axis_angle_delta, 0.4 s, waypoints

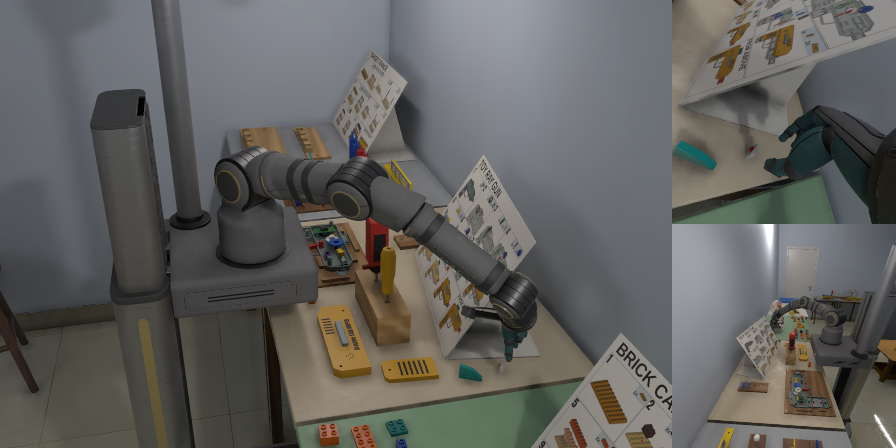R 516 -266 59, 0 0 -100, 65 76 0, 18, tips 13 18 105, 13 61 105, 5 37 62. Base. Camera -33 -1268 901, 18 87 -46, 98 -21 -1

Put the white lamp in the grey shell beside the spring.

position: -1.3 0.8 -3.6; gripper: 1.8; thumb: 0.0 0.0 0.0; index: 0.0 0.0 0.0; middle: 0.0 -0.1 0.0
base: 0.0 0.0 0.0
